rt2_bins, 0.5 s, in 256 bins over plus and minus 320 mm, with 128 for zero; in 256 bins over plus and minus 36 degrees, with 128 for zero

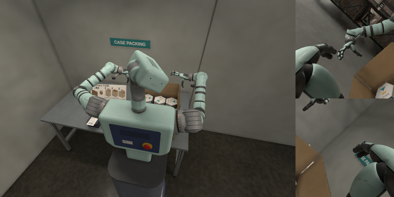R 556 -161 532, 20 54 -82, 28 77 57, 81, tips 13 -31 89, 18 110 89, 3 111 91. L 464 163 570, 10 -57 -82, -15 80 -58, 81, tips 13 32 89, 18 -110 90, 4 -111 90. Base. Camera -441 -128 1157, 75 16 -64, 20 -98 0

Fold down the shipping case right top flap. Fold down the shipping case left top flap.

0 128 127 128 128 128 128 0 128 128 128 128 128 128 128 128 128 128 127 128 128 128 128 0 128 128 128 128 128 128 128 128 128 128 128 128
